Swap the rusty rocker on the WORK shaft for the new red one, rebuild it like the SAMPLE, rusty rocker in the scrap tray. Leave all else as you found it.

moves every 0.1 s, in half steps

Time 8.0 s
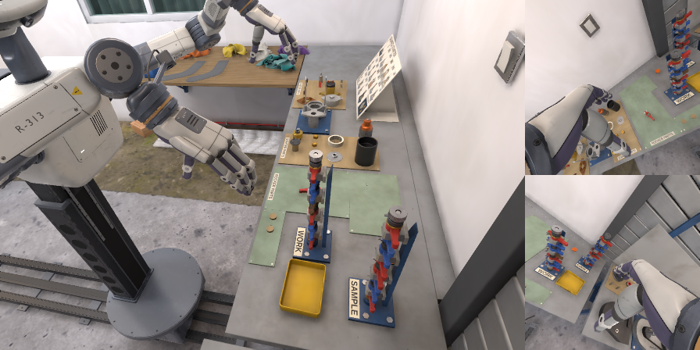C542 R472586348500600500598500478096t515488623i521606624m504606625r487607622l472604602e383559304 L499583463500600500402500522096t515512623i521394624m504394625r487393622l472396602e440580528

hold
Lm500502500
Li498500500m500519499r500511501l500502501
Li496500500m500544485r500542494l502524507
Li495500500m501554462r502563467l506554496
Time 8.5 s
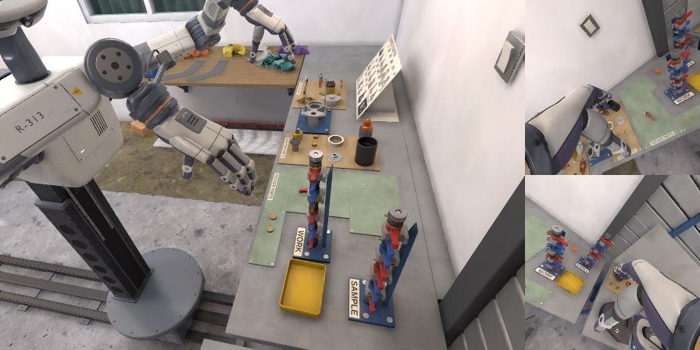C542 R472586348500600500598500478096t515488623i521606624m504606625r487607622l472604602e383559304 L499583463500600500402500522085t515512623i518395624m504429617r487424620l473412608e440580528

Lm502540457r503550448l507560468
Li498500500m502517470l505537455
Lm501504488l501510465
Lm500501494l500500486
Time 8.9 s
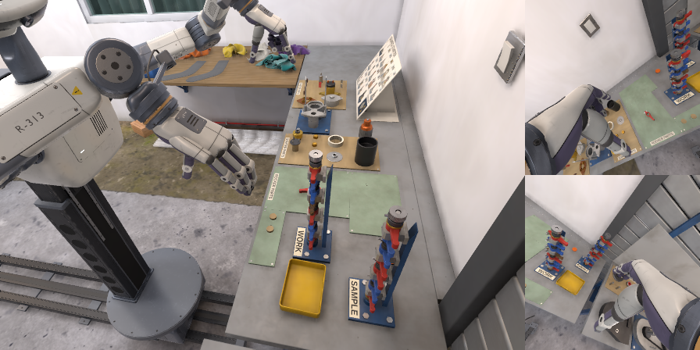C542 R472586348500600500598500478096t515488623i521606624m504606625r487607622l472604602e383559304 L499583463500600500402500522071t515512623i515395624m506456579r490461571l478462564e440580528

Lt500499500i500501500m500500495r500499495l500499494
Lt500488501i500511501
Lt500485501i500513501
Lt500485501i500515501
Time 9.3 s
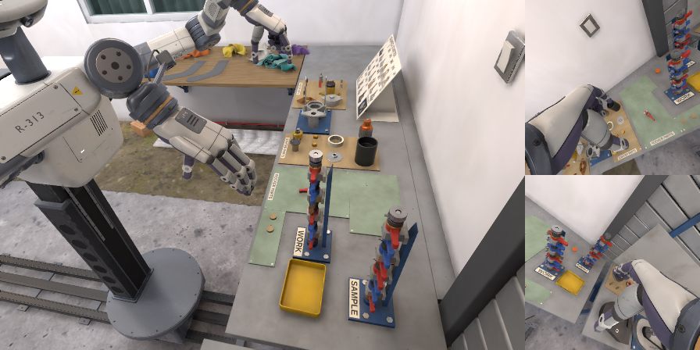C542 R472586348500600500598500478096t515488623i521606624m504606625r487607622l472604602e384559304 L499583463500600500402500522053t515499624i515407625m506456574r490460566l479461560e440580528

Lt500487500i500514500
Li500509500
Lt501471496i502528496m500500497r500500497l500500498
Lt500491500i500510500m500500499r500500499l500500499
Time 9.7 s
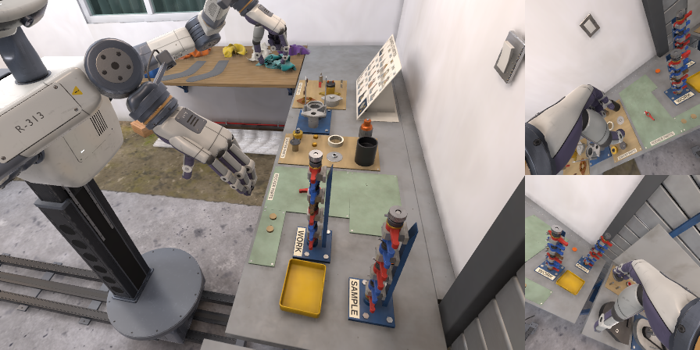C542 R472586348500600500598500478096t515488623i521606624m504606625r487607622l472604602e384559304 L499583463500600500402500522019t515477623i516431624m506456573r490460565l478461559e440580528

Lt500504500i499495500m500500501r500500501l500500501
hold
hold
hold
